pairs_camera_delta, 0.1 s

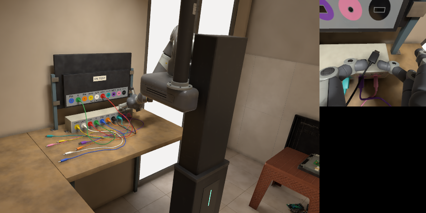R -233 6 1707, -57 27 78, 78 -13 61, 21, tips 0 -24 158, 30 106 170, 0 20 161, -30 105 171. Base. Camera 675, 8 -94 -33

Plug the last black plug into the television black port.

position x=+0 y=+0 z=+0 rotation rx=-0.3 ry=+3.8 rz=+1.3 grip=+1 thumb thumb_x=+0 thumb_y=+0 thumb_z=+1 index index_x=+0 index_y=+0 index_z=+0 middle middle_x=+0 middle_y=+0 middle_z=+0 ring ring_x=+0 ring_y=+0 ring_z=+0 | base forward=+0 left=+0 turn_left=+0.0
